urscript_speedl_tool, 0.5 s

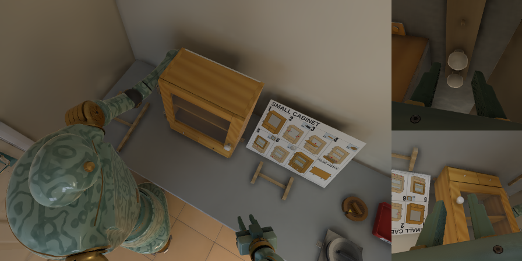R 162 852 62, -12 75 65, -99 -2 -15, 30. L -39 1105 761, 33 91 -24, 58 1 82, 42. Base. Camera 1181, -1 91 42, 100 1 0

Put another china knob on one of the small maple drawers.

speedl(in_tool([0.000, 0.000, 0.000, 0.00, 0.00, 0.00]), a=5) # right
rq_move(186) # right
speedl(in_tool([-0.001, 0.002, 0.007, 0.00, 0.00, -0.01]), a=5) # left
rq_move(157) # left
set_base([0.000, 0.000, 0.000])
